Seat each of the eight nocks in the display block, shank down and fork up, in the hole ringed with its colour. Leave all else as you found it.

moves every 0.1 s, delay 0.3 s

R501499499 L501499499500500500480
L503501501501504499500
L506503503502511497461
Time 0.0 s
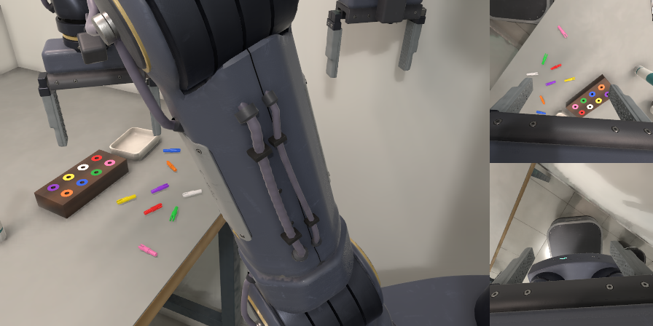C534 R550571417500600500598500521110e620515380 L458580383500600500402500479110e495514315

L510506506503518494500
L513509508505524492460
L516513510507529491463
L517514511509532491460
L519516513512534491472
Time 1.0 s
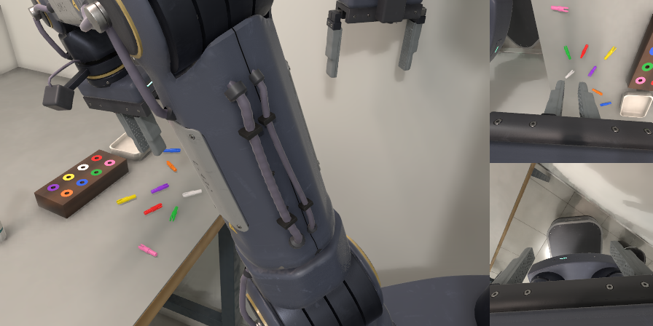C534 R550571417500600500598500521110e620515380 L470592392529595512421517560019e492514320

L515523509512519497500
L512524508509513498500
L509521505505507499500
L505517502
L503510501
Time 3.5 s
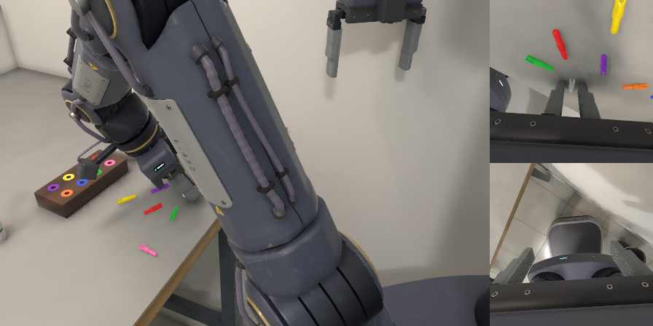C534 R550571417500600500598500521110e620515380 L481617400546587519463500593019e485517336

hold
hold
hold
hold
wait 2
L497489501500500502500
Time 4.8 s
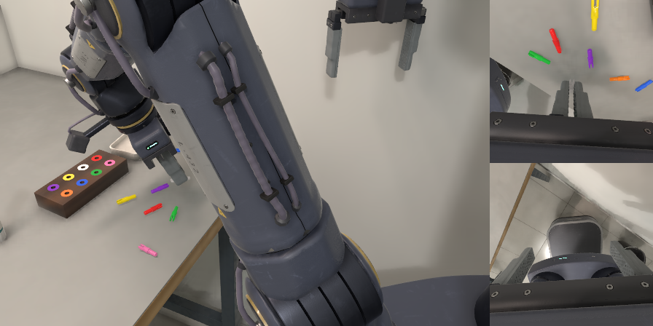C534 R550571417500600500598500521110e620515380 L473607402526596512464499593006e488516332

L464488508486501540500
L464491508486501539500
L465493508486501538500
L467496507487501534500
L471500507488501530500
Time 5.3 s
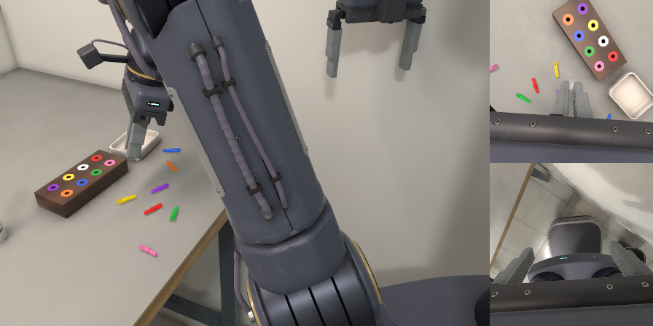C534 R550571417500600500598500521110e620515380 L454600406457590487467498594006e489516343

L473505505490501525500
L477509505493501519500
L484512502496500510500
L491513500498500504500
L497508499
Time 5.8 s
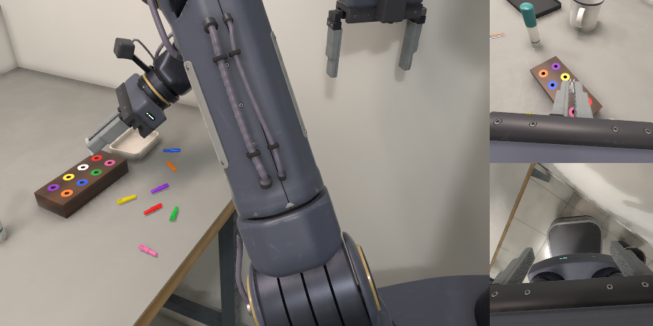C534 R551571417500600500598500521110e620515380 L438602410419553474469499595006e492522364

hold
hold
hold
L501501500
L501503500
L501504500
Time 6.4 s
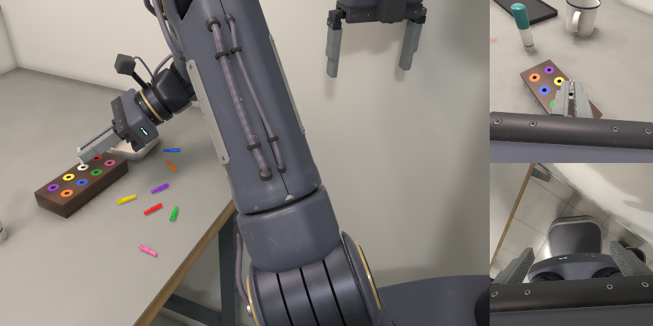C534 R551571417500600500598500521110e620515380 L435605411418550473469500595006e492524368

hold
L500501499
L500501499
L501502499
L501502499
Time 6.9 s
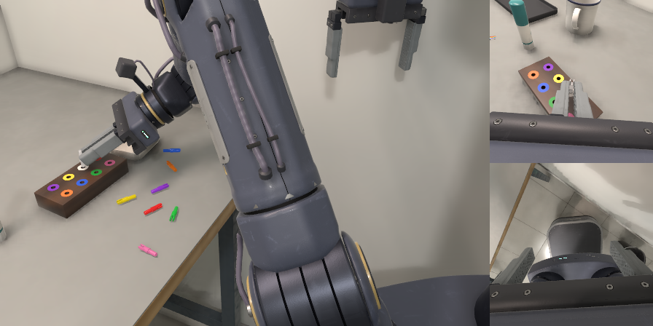C534 R550571417500600500598500521110e620515380 L435607411418550473469500595006e492525369

L501502500
L501502500
hold
hold
hold
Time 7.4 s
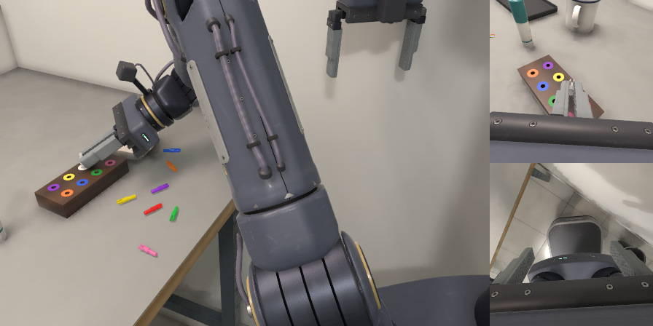C534 R550571417500600500598500521110e620515380 L435609411418550473469500595006e492526370

L500499499500500500510
L500499499500500500508
hold
hold
hold
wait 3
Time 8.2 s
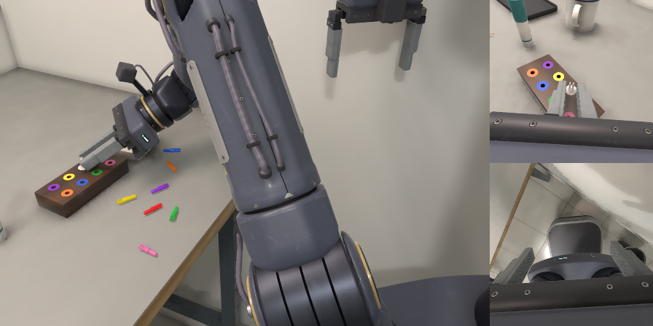C534 R551571417500600500598500521110e620515380 L435609411418550473469500595014e492526370

L506490498502500498500
L510481497504500495500
L513480494508499487500
L515484492513498478500
L516490489517498471500
L516493488519497467505
L516497488518496465500
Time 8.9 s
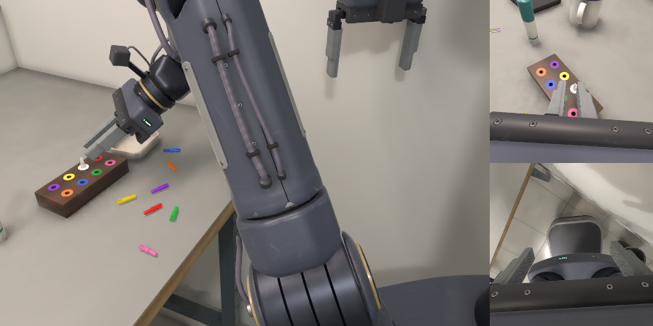C534 R551571417500600500598500521110e620515380 L439602409426564477467496594014e491521361

L515500488517496465500
L515502488516495465500
L514504488515495465500
L513507489513496468500
L512509490511496472500
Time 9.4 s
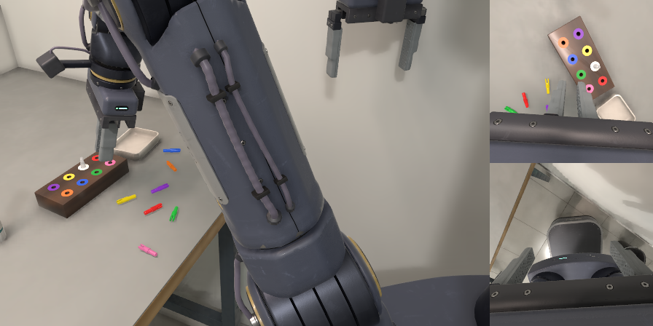C534 R550571417500600500598500521110e620515380 L448601402487599504454490588019e488516333

L510514491507497478500
L509517491505498482500
L507517494503499490500
L504515496
L502508498
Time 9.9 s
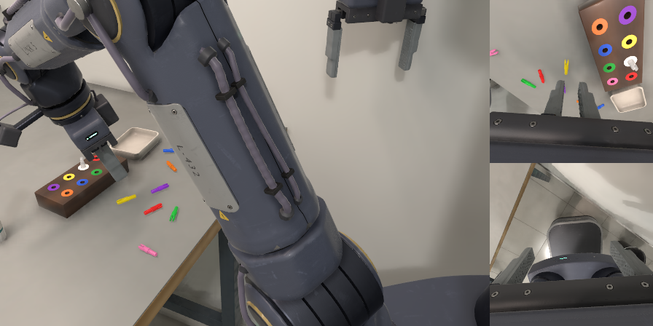C534 R550571417500600500598500521110e620515380 L454607397533592522446499584019e484517334

L501502499500500500500
L501499499
hold
L501500499
L501505500
L501511500
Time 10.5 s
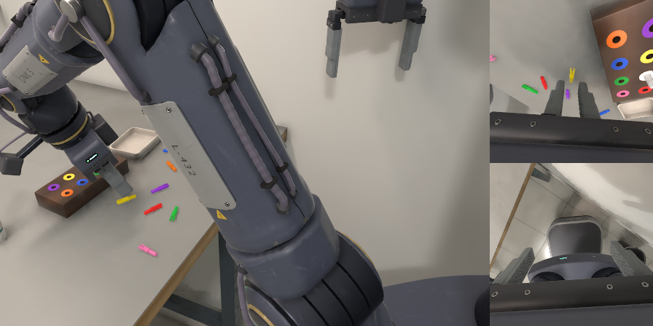C534 R550571417500600500598500521110e620515380 L455611396536591523446500584019e482518336

L501512499
L501509499
L501505500
L502503500
hold
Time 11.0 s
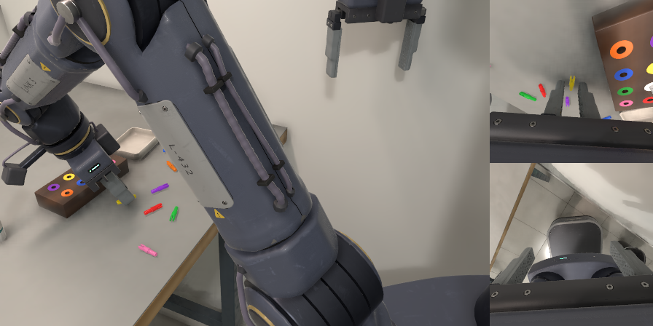C534 R550571417500600500598500521110e620515380 L455616396535591523446500584019e481519338

L501500499
L501500499500500500481
hold
hold
hold
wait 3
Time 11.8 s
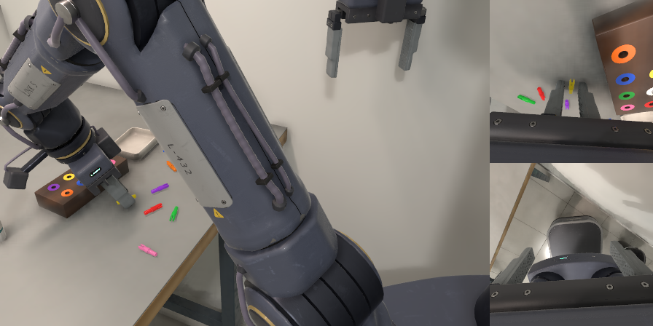C534 R550571417500600500598500521110e620515380 L455617396536591523446500584007e481519338

hold
L499489500500500502500
L496478501501501506500
L492474503502505516500
L487477503502508526500
L485481503501509533500
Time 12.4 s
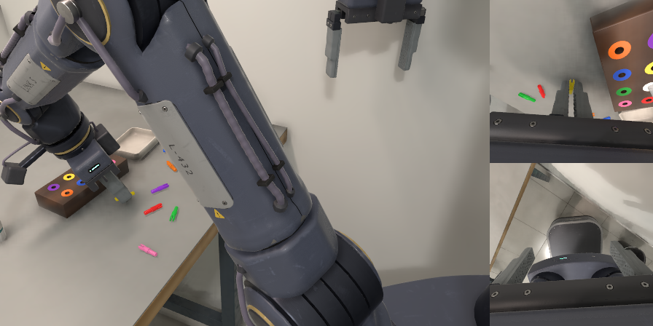C534 R550571417500600500598500521110e620515380 L454613397532592523446497584006e483518336

L484483504500510536500
L485485505498511536500
L486489504495510534500
L487491504494508532500
L487493504493507530500
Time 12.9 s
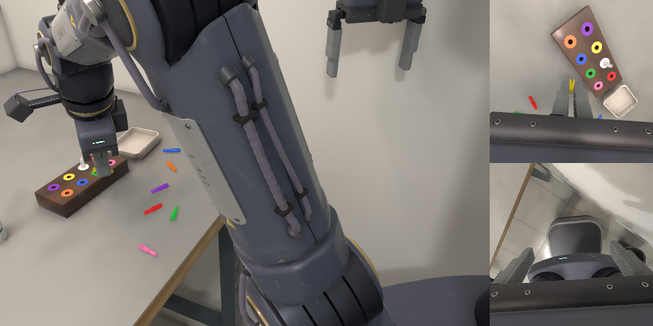C534 R550571417500600500598500521110e620515380 L446603399479595523473472592006e491514323

L486495503490507530500
L486495503489506531500
L486497504489505530500
L487499504488504528500
L488503504489502524500
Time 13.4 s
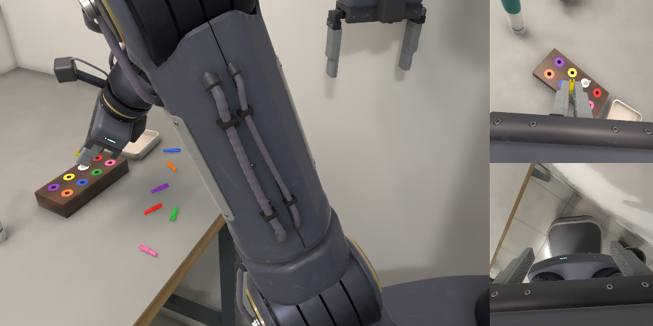C534 R550571417500600500598500521110e620515380 L439600401436575516499478598006e490515325

L489507503492501519500
L492512502495501511500
L496513500
L498508499
hold
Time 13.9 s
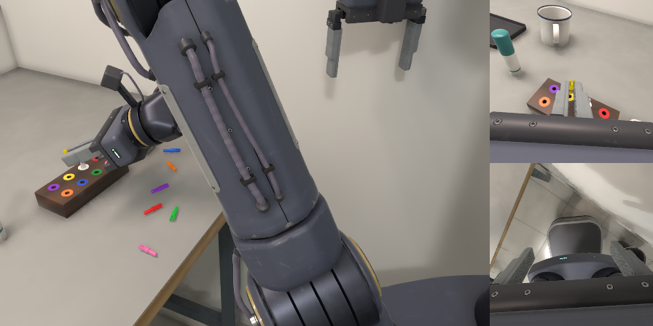C534 R550571417500600500598500521110e620515380 L432603404410543509510499599006e485519347

hold
hold
L501500499
L501502499
L500503499
L500502499
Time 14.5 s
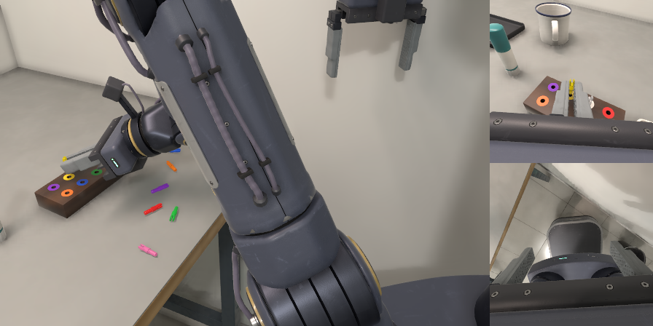C534 R551571417500600500598500521110e620515380 L431606404410543509510500599006e485519349

L501501500
L501501500
L501501499
L501502499
L501502499
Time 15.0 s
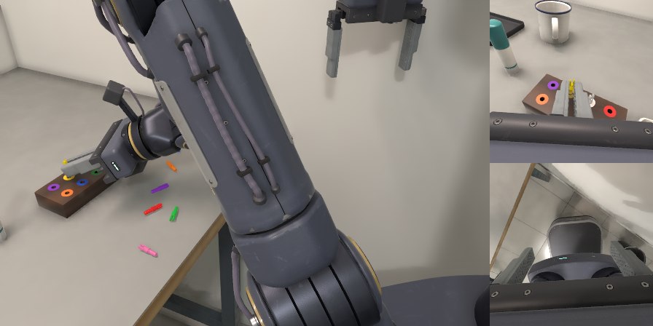C534 R550571417500600500598500521110e620515380 L431607404410543509510500599006e484520351

L501502499
hold
hold
hold
L501499500500500500510
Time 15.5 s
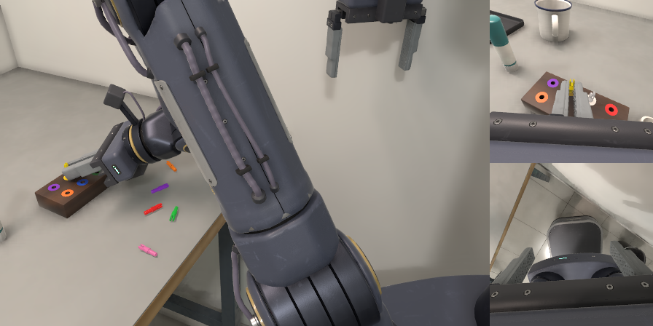C534 R550571417500600500598500521110e620515380 L431609404410543509510500599006e484521352

L501499500500500500508
hold
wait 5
L507490497502500499500
L514482495506499497500
L521481492514497490500
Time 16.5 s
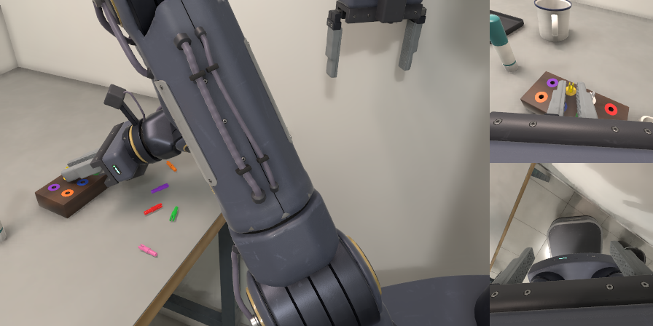C534 R550571417500600500598500521110e620515380 L431609404410543509510500599014e484521352

L524485491522495484500
L526489491527493479500
L526493490529491475505
L525496490528489473500
L525497490527487471500
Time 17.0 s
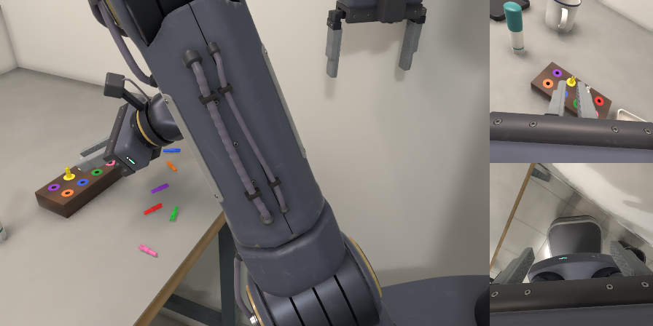C534 R551571417500600500598500521110e620515380 L442601400421558519499468595014e489515330

L524499491524486470500
L524499491522484469500
L523501491518483468500
L524503491516483467500
L524504491514482467500
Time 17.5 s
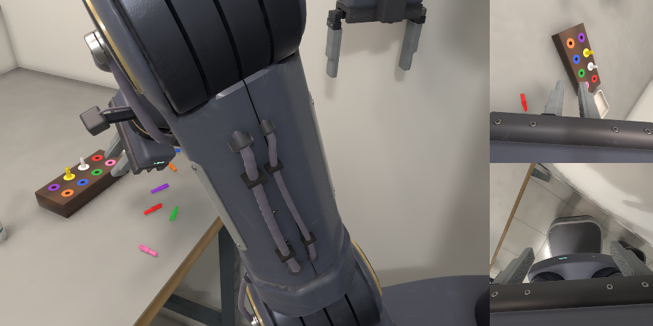C534 R550571417500600500598500521110e620515380 L454600396449578535457441568019e496515309

L524506490511482467500
L523508490507483469500
L521509492505486472500
L520512493503488477500
L518515493501491482500
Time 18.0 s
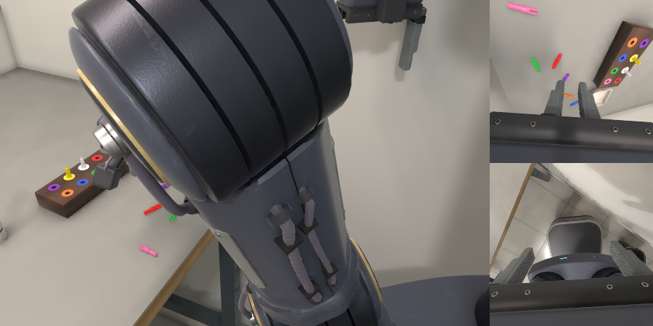C534 R550571417500600500598500521110e620515380 L467603390490588547407474528019e498519295

L513515495501495490500
L508514496
L503508498
hold
hold
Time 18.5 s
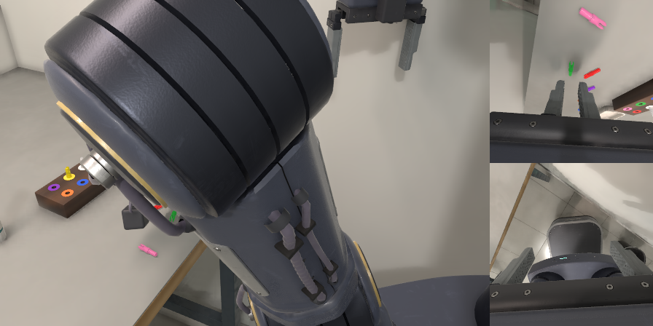C534 R550571417500600500598500521110e620515380 L475610387507586550401500513019e496520295

L501499499
L501501499
L501506499
L500511500
L500511500
L501509499
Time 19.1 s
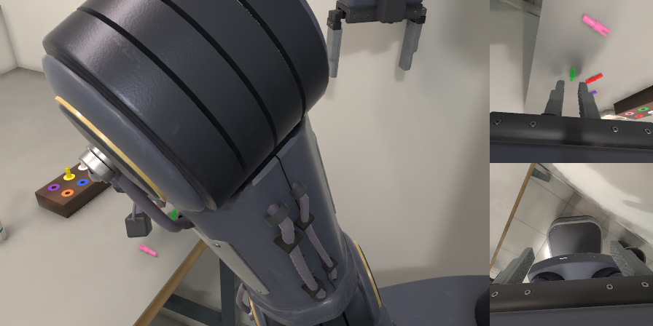C534 R550571417500600500598500521110e620515380 L475612387507586550401500514019e496520296

L501506499
L501503500
hold
hold
L501500499500500500480
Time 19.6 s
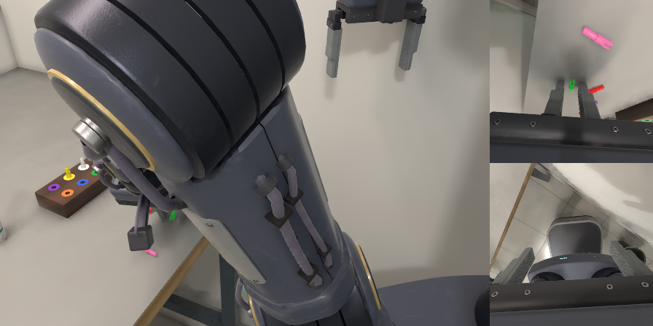C534 R550571417500600500598500521110e620515380 L475617387507586550401500514019e494518300

hold
hold
hold
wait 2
L500500500
hold
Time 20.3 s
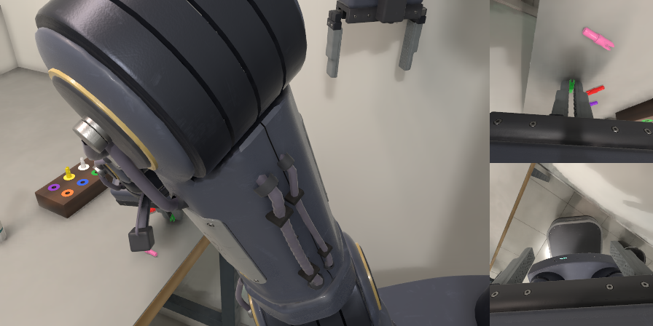C534 R551571417500600500598500521110e620515380 L475617387507586550401500514006e494519300

hold
L498491501499500502500
L494481503497501504500
L490477506494504510500
L486480509490507517500
L482482511484510523500
L479482512478512527500
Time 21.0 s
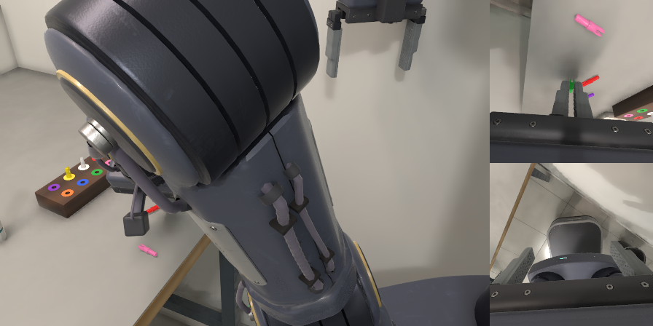C534 R550571417500600500598500521110e620515380 L473611389501589545402493517006e496518299

L478485513475513528500
L478488513473514527500
L478490513471513525500
L478491513469512522500
L478493513466512520500
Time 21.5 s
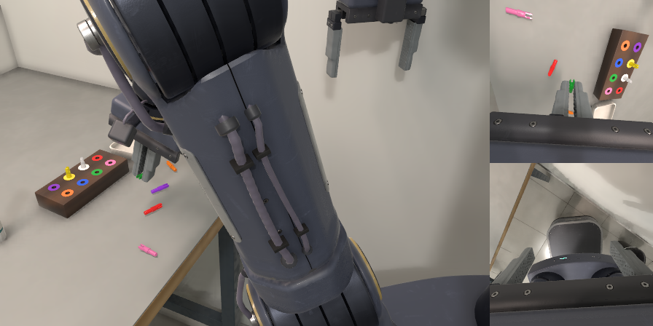C534 R550571417500600500598500521110e620515380 L461602396463592511421463549006e492514319

L479496512466510518500e499510567
L481498511469507514500
L482500510471506511500
L482505509475504508500
L484509508481502506500
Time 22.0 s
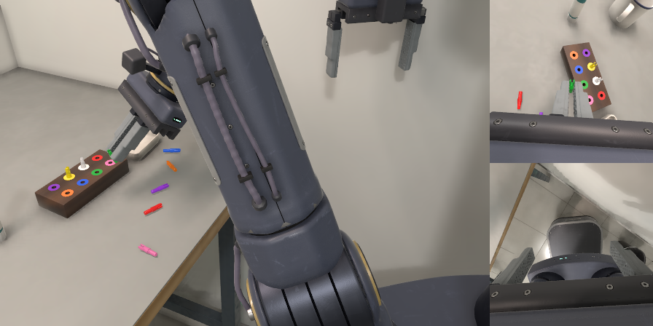C534 R550571417500600500598500521110e620515380 L450599402434571475444476579006e489517346

L489512505489501504500
L495513502
L498508501
hold
hold
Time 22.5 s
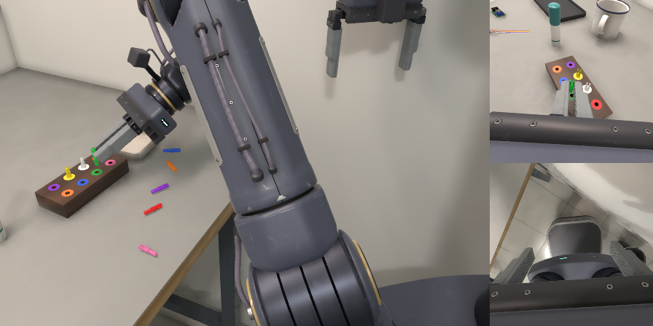C534 R550571417500600500598500521110e620515380 L442605407425550456449500586006e489527371

hold
L501501499
L501503499
L500503499
L500502500
L501502500
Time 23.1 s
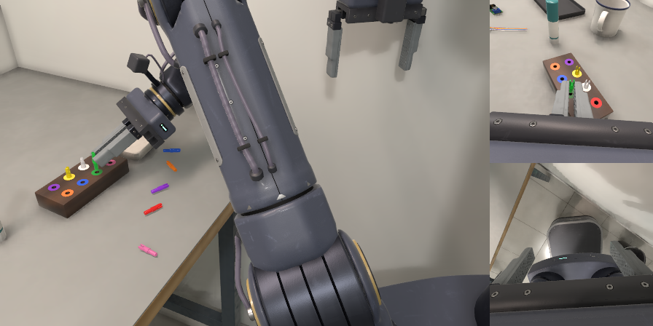C534 R551571417500600500598500521110e620515380 L442606407425550456449500586006e489527372

L501502499
L500502499
L500502499
L501502499
L501502499
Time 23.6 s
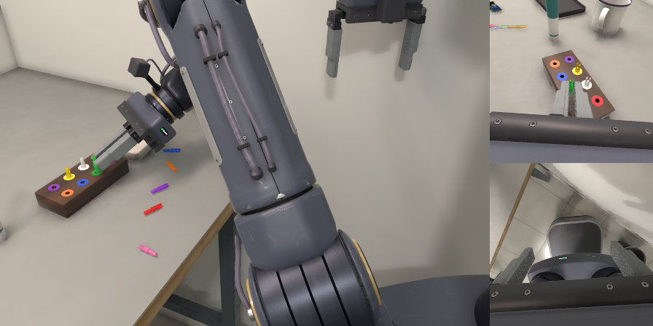C534 R550571417500600500598500521110e620515380 L442608407425550456449500586006e489528373

hold
hold
hold
L501499500500500500510
L501499500500500500508
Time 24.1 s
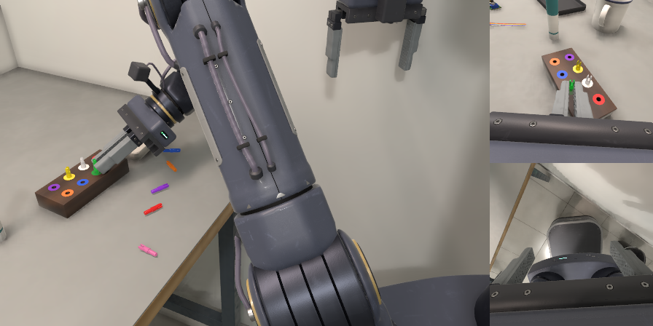C534 R551571417500600500598500521110e620515380 L442609407426550456449500586006e489528373

hold
hold
L500499499
hold
hold
L501499499
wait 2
L506490496499501497500
L511481492497501493500
L515480486494503484500
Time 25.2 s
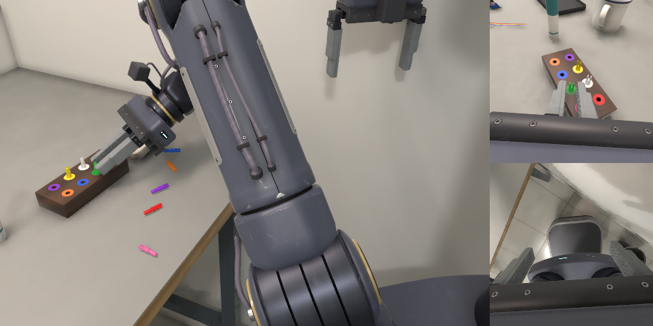C534 R551571417500600500598500521110e620515380 L442609407426550456449500586014e489528373

L517485480491505474500
L517490476491507467500
L518493474492509462505
L518496474494511461500
L517498474496513462500
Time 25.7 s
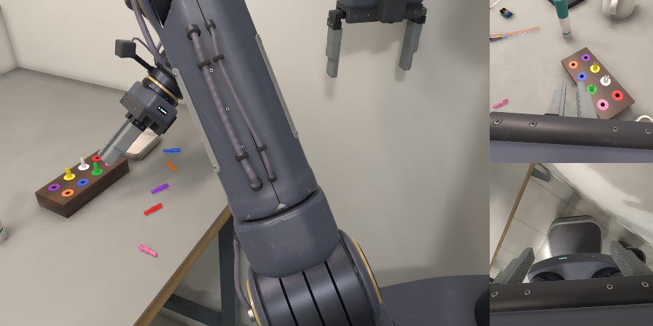C534 R551571417500600500598500521110e620515380 L448601400441566454458524588014e488523362

L517500473499515461500
L517502474503515462500
L517503474506516462500
L516505474508516464500
L515507475510515469500
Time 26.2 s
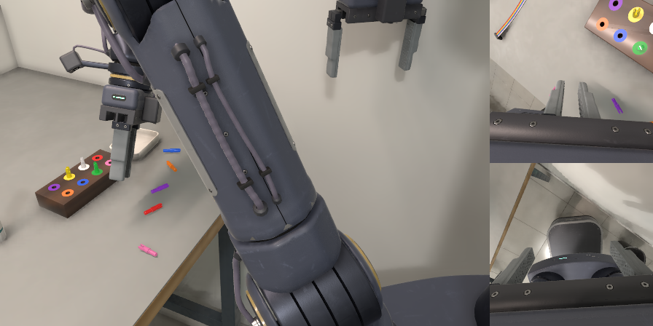C534 R550571417500600500598500521110e620515380 L458600385494591458514542590019e484518340

L514509477511513473500
L513512478510510478500
L511515481508507484500
L508515487505504492500
L505514492
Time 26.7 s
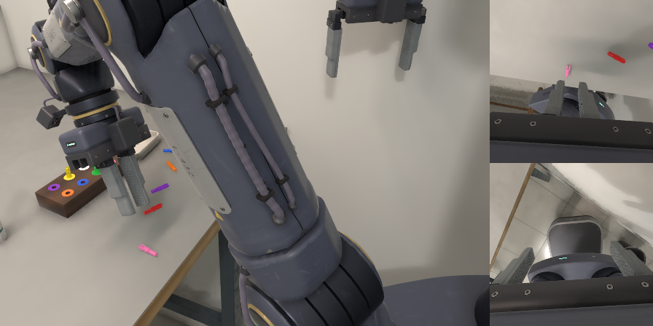C534 R550571417500600500598500521110e620515380 L466605372536588470552507585019e485517332

L503508496
hold
hold
L500506500
L500512500
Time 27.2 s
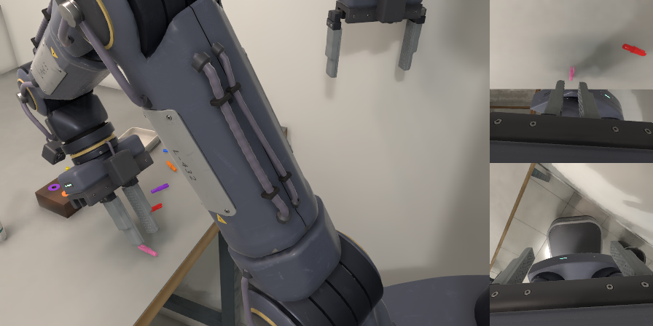C534 R550571417500600500598500521110e620515380 L468611368542587473555500583019e484517332

L501512499
L501509499500500500500
L500506499
L500503499
hold
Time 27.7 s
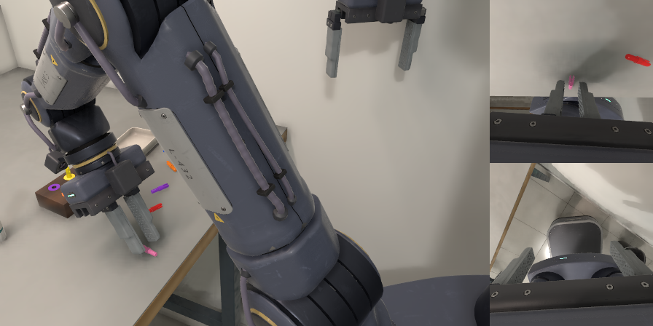C534 R550571417500600500598500521110e620515380 L468616368542587473555500583019e482518334

L501500499500500500480
hold
hold
hold
hold
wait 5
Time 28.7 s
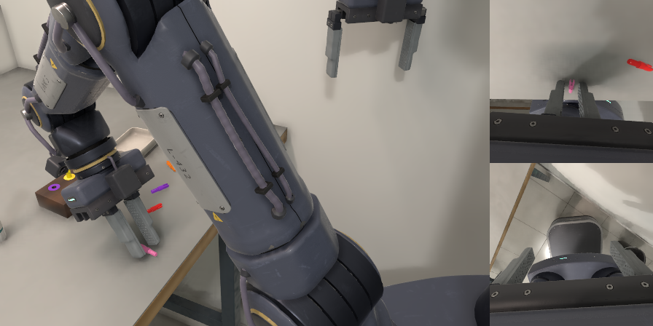C534 R550571417500600500598500521110e620515380 L468617368542587472555500583016e481518335

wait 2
L500490504500500502500
L497480509499499505500
L493476517496495514500
L490478523493491523500
L487480528492489531500
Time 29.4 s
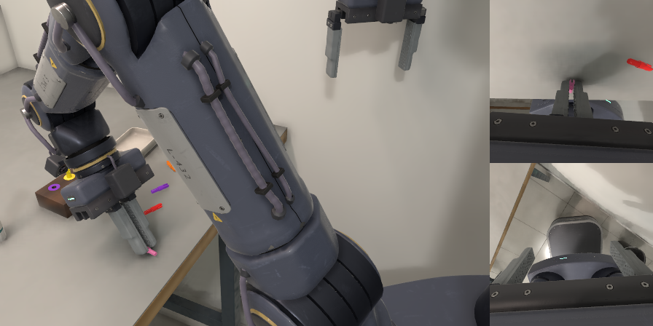C534 R550571417500600500598500521110e620515380 L467614369540587472555501584006e483518333

L486483529494488535500
L486486530497486537500
L486488529499486537500
L486490530502487538500
L486492530505488539500
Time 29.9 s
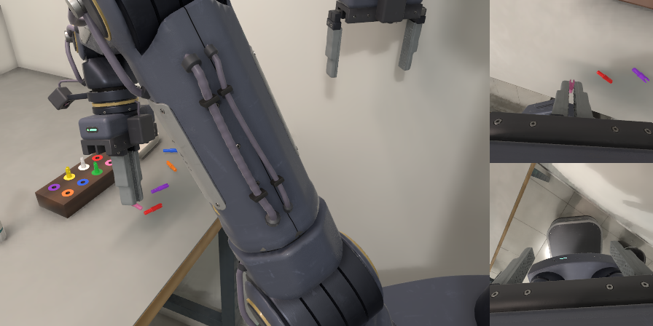C534 R550571417500600500598500521110e620515380 L461604383498594466529534590006e485517336

L486495529508489538500
L486496529510491536500
L488498526511493531500
L488501525512495528500
L489506523510497523500
